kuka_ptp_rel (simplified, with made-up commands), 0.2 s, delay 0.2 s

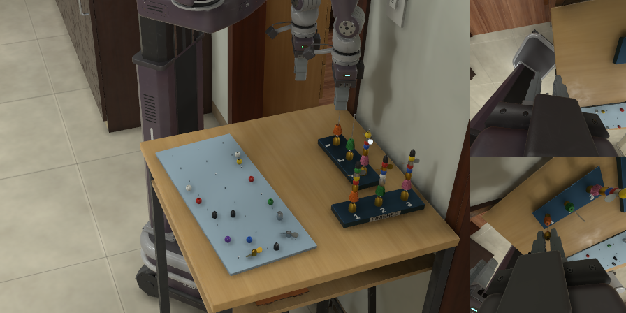R joints -10 41 30 94 0 15 -16, 425 -123 943, 0 0 -100, 45 -90 0, 14. L joints -40 22 65 92 5 1 64, 256 24 907, -1 0 -100, 48 -88 -1, 26. Torso joints 857. Camera 889 -1619 1937, -36 71 -60, 89 46 1

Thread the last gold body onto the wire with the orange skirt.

R: PTP_REL {A1 -0.03, A2 2.57, A3 0.51, A4 -1.76, A5 -0.02, A6 -1.34, A7 0.05}
R: GRIP(10.3)
L: PTP_REL {A1 -0.03, A2 -0.02, A3 0.02, A4 0.04, A5 0.01, A6 -0.05, A7 0.02}
